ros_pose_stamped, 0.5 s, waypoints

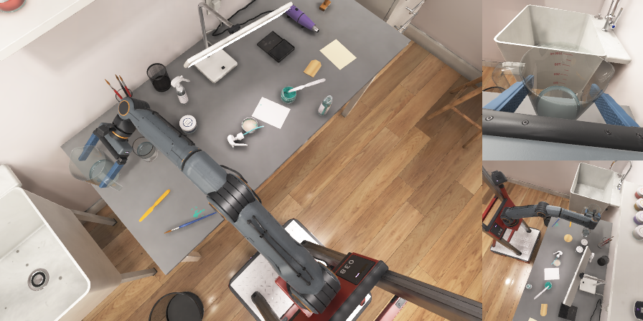R 891 279 935, 3 86 -51, 100 -3 0, 120. Camera 322 107 1906, 24 -22 -95, -69 -72 -1
pose: {position: {x: 0.8913, y: 0.2787, z: 0.9349}, orientation: {x: -0.625, y: -0.605, z: -0.353, w: 0.344}}
gripper: {position: 0.1197}

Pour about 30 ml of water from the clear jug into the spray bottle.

pose: {position: {x: 0.8844, y: 0.2626, z: 0.9425}, orientation: {x: -0.641, y: -0.587, z: -0.362, w: 0.335}}
gripper: {position: 0.1137}
